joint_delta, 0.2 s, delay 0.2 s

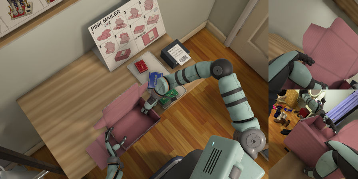R joints 113 46 -128 94 -4 29 76, 491 -64 874, 0 8 -100, 0 100 8, 25, tips 13 20 103, 21 58 104, 4 57 104. L joints 9 45 -21 120 28 -8 99, 478 144 934, 30 -95 -8, -95 -28 -12, 64, tips 16 -3 105, 18 -79 106, 6 -80 105. Torso joints 218. Base. Camera 217 257 2222, 28 -23 -93, -64 -77 0

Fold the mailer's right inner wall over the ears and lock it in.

R558475460505495507542508t500496501i497505501m500505502 L499497498495499505498504t497502500i500498500m497501500 B500500500
